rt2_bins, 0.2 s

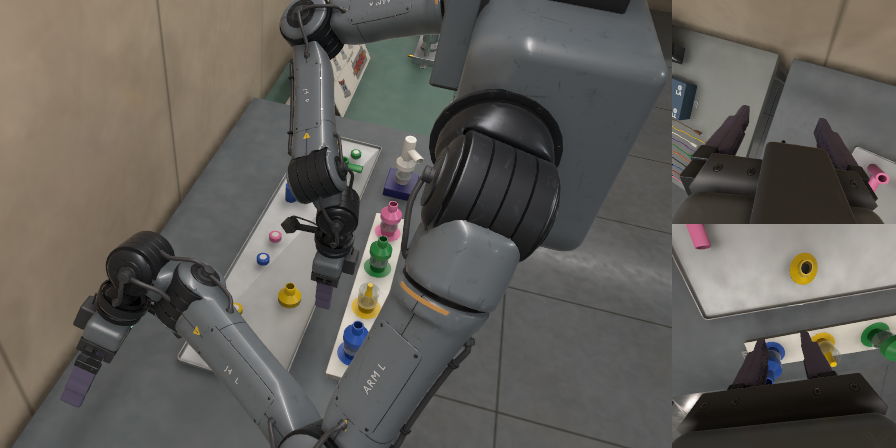R 229 -43 124, 1 0 -100, -1 -100 0, 46. L 502 298 221, 33 35 -88, 16 -94 -31, 94. Base. Camera 100 701 1010, 12 -72 -68, -96 -25 9

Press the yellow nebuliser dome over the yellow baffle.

0 154 113 113 128 128 127 130 128 128 128 128 128 128 0 128 128 128
